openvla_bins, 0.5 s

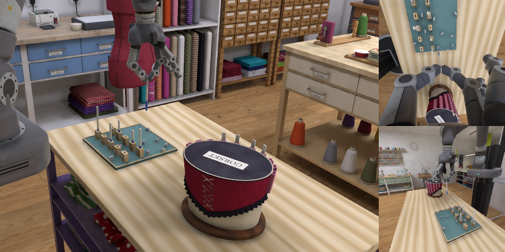R -135 -166 1399, 0 89 45, 86 -23 45, 0, tips 0 -13 175, 30 95 176, 0 6 177, -30 95 177. Base. Camera 1520, 4 -91 -42

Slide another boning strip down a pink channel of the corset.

195 126 61 127 135 135 0 128 128 128 128 128 128 128 128 128 128 128 128 128 128 128
